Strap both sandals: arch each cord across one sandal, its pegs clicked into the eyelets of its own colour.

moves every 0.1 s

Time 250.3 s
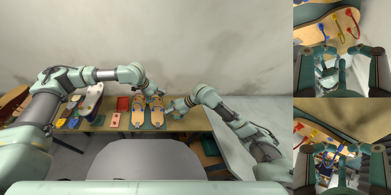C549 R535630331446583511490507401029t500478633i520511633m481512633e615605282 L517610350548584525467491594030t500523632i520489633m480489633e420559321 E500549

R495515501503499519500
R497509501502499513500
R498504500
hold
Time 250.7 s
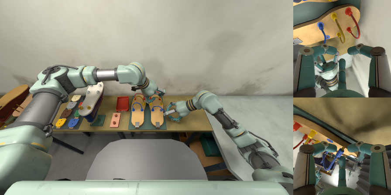C549 R534633332434574512490507401029t500478633i520511633m481512633e614612273 L517609350548584525467491594030t500523632i520489633m480489633e420559321 E500549

hold
hold
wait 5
R500499499t500505500i496498500m504497500
hold
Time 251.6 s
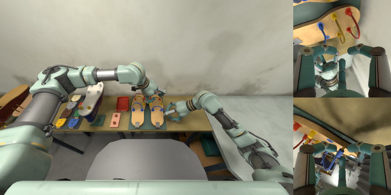C549 R534633332434574512490507401028t500478633i519511633m481511633e614612273 L517609350548584525467491594030t500523632i520489633m480489633e420559321 E500549

Ri496498500m505497500
Rt500504500i496497500m505497500
Ri496497500m505497500
Rt500499500i496497500m501500499
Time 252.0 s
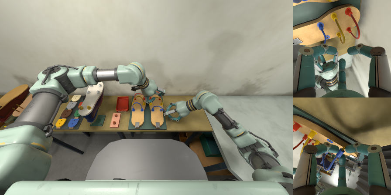C549 R534633332434574512490507401017t500483633i515508633m486508634e614612273 L517609350548584525467491594030t500523632i520489633m480489633e420559321 E500549

Ri495498500
Ri495498500m499500499
Ri495498500
Ri495497500
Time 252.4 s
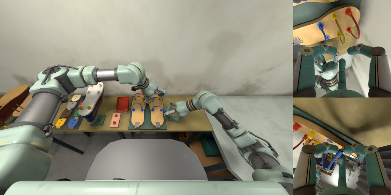C549 R534633332434574512490507401015t500481633i510506633m486509633e614612273 L517609350548584525467491594030t500523632i520489633m480489633e420559321 E500549

Rt500502499i499499498m501499499
Rt500504498i497498497m504498498
Ri499499497
Ri498498498
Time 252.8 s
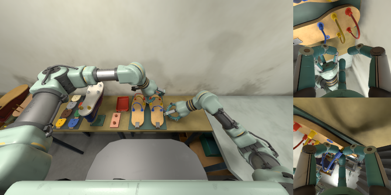C549 R534633332434574512490507401012t500483632i508505632m487508632e614612273 L517609350548584525467491594030t500523632i520489633m480489633e420559321 E500549

Ri498497498m502498498
Rt500503498i497497498m503497498
hold
Rt500504498i497497498
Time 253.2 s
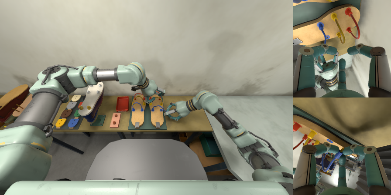C549 R534633332434574512490507401011t500483632i508505632m488507631e614612273 L517609350548584525467491594030t500523632i520489633m480489633e420559321 E500549

R498493502501500503500
R495484506501501507500
R492476510501501512500
R489472513502501515500
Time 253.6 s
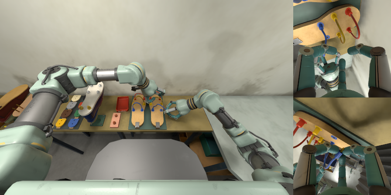C549 R532629334429569513489507401011t500483632i508505632m488507631e614612273 L517609350548584525467491594030t500523632i520489633m480489633e420559321 E500549

R486478512502501515500
R481490509502501513500e480517500
R481499505501500510500i498496499e479518499
hold
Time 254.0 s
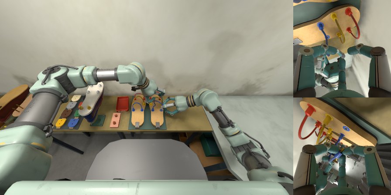C549 R526624338418556515487507401010t500483632i507505631m489507631e608617274 L517609350548584525467491594030t500523632i520489633m480489633e420559321 E500549

Rt500505497i498495498m503497498
Ri497495497
R503503496501501499500t500506496i496495496m504496497
R508510491501501497500t500506497i496495497
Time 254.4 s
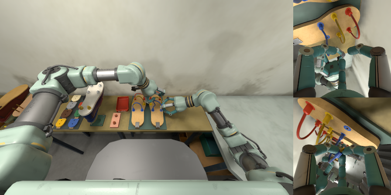C549 R526624338418555515487507401010t500483632i507505632m489507631e607618273 L517609350548584525467491594030t500523632i520489633m480489633e420559321 E500549

R514517487501501495500
R516521485501501494500m503496498
R514517487501501495500t500505497i499496498m500498499
R507510492500500497500
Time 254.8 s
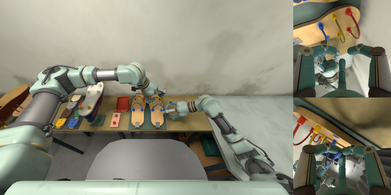C549 R531631334421559517486509401010t500483632i507505632m489506631e611619266 L517609350548584525467491594030t500523632i520489633m480489633e420559321 E500549

hold
hold
hold
hold
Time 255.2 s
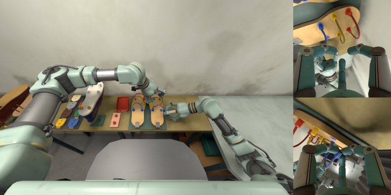C549 R532632333422560517486509401010t500483632i508505632m489507631e611619265 L517609350548584525467491594030t500523632i520489633m480489633e420559321 E500549

Rt500503499i499498500m501499500
Rt500500501i499500500m501500500
Rt500498500i501501500m499501500
Rt500497499i503501499m497501499
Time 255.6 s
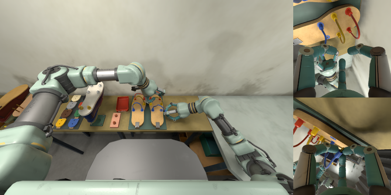C549 R532632333422560517486509401012t500481633i508506632m488508631e611619265 L517609350548584525467491594030t500523632i520489633m480489633e420559321 E500549

Rt500496499i504502500m496502500
Rt500492500i512506500m492504501
Rt500492501i513507501m490505502
Rt500496500m493504501
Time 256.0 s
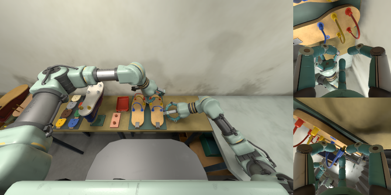C549 R532632333422560517486509401032t500473633i519511632m480512632e611619265 L517609350548584525467491594030t500523632i520489633m480489633e420559321 E500549

Rt500499500
Rm498501500
hold
hold
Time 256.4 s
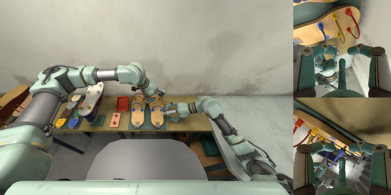C549 R532632333422560517486509401037t500473633i522513633m477513633e611619265 L517609350548584525467491594030t500523632i520489633m480489633e420559321 E500549

R504495498 L499497498501500500500
R513489497500500501500 L500493497501501500500
R522482497499499502500 L505491492502502501500
R529479499498498504500 L512493484503504503500
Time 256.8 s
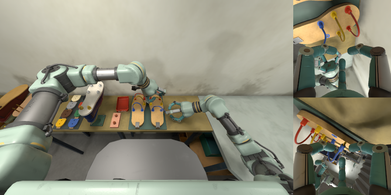C549 R537628332421559516487508401037t500473633i522513633m477513633e615616265 L518608348547584526469489594030t500523632i520489633m480489633e421558321 E500549

R530480504497498506500e515485502 L520499473505506504500
R528485509496497507500 L527507465506508505500
R524489514496497508500 L528514461506509505500
R521491516496497508500 L527519464506509505500
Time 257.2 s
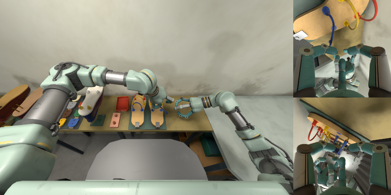C549 R547623336415552510490502401037t500473633i522513633m477513633e620611266 L528611337545585527479480596030t500523632i520489633m480489633e430556324 E500549

R515493514496498507500 L519518472504507504500
R508495507 L510510484
R502497502 L502502494501501500500
hold
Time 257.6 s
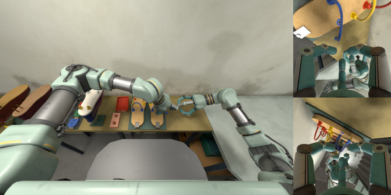C549 R550622339413548507491498400037t500473633i522513633m477513633e620609269 L532615331544586528484477596030t500523632i520489633m480489633e436559325 E500549

hold
hold
L501506496500500501500
L503513493499501502500e508515499
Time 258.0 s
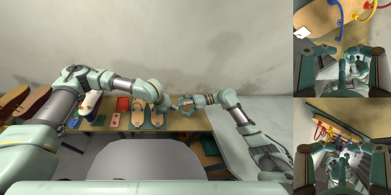C549 R550622339413548507491499400037t500473633i522513633m477513633e620609269 L532616331543586528484477596030t500523632i520489633m480489633e437559325 E500549

L503518493e506517499
L502518497499501501500e505518498
L499519502e501515498
L498519506e498518497
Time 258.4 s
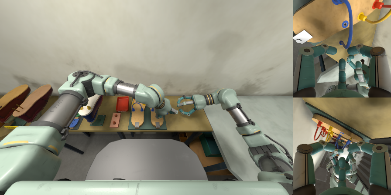C549 R550622339413548507491498400037t500473633i522513633m477513633e620609269 L533624330542587526486478597030t500523632i520489633m480489633e439565324 E500549

L497520510
L497519510
L498512506
L498505502
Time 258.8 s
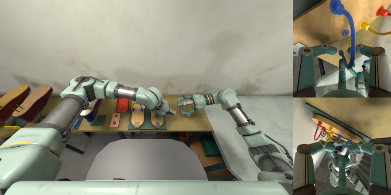C549 R550622339413548507491499400037t500473633i522513633m477513633e620609268 L532630334542587526486478597030t500523632i520489633m480489633e438571323 E500549

hold
hold
hold
L502502498500500496500t500494500i496502500m504502500
L505506498500499492500
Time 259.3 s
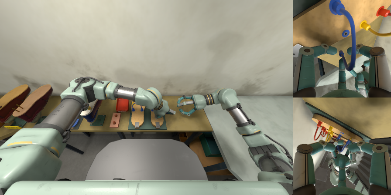C549 R550622339413548507491499400037t500473633i522513633m477513633e620609269 L533631334544586526485478597026t500520632i519490633m482489633e437572323 E500549

L504506498i496502500m504502500
L502502499500499496500t500496500i495502500m504503500
Lt500497500i496502500m504503500
Lt500497500i496502500m504503500
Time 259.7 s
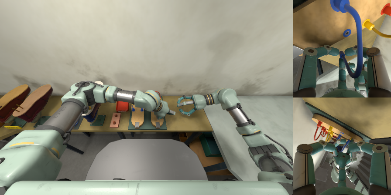C549 R550622339413548507491499400037t500473633i522513633m477513633e620609269 L534632334548583526483479596015t500515633i514492633m486492633e436577321 E500549

Lt500496500i496503500m505502500
Lt500496500i496503500m505502500
Lt500498500i498501500m502501500
Lt500495496i492505493m508505493
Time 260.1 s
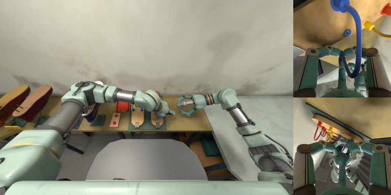C549 R550622339413548507491499400037t500473633i522513633m477513633e620609269 L534632334548583526483479596010t500513633i512493634m489493634e435577321 E500549

Lt500489491i484509485m516509485
Lt500485487i478512479m521512479
Lt500486489i479511481
Lt500487491
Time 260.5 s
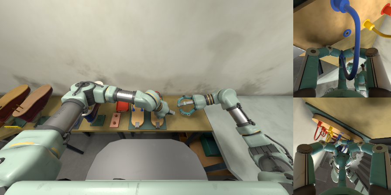C549 R550622339413548507491499400037t500473633i522513633m477513633e620609269 L534632334548583526483479596008t500511631i511494632m489494632e435577321 E500549

hold
hold
hold
hold
L498493501499506505500
